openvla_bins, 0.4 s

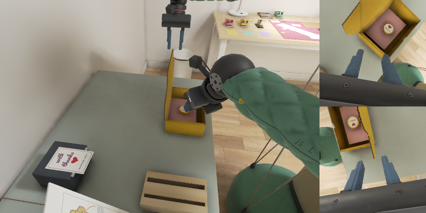R 62 -248 812, -4 92 38, -99 -9 12, 36. L 104 -2 592, -20 28 94, 93 -26 28, 38. Base. Camera 1328, 2 -76 -65

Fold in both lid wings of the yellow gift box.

128 128 128 128 128 128 83 98 129 115 130 171 164 89 128 128 128
